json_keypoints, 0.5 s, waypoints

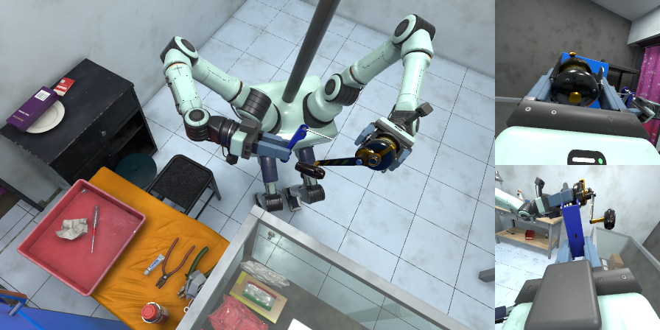R 281 -207 512, 55 84 5, 76 -52 40, 26. L 364 -36 579, 48 -75 45, -85 -53 1, 76. Camera 632 -415 1158, -45 15 -88, 24 97 4
{"right": {"points": [215.1, -307.0, 505.8, 263.1, -194.6, 502.4, 298.3, -218.6, 520.7]}, "left": {"points": [306.6, 54.1, 524.9, 323.5, -61.7, 579.9, 405.0, -10.2, 578.8]}}

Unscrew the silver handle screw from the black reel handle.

{"right": {"points": [242.0, -264.7, 491.9, 304.4, -162.0, 499.2, 318.7, -173.2, 507.6]}, "left": {"points": [300.8, 48.6, 529.4, 345.8, -51.6, 585.5, 391.1, -17.4, 581.3]}}
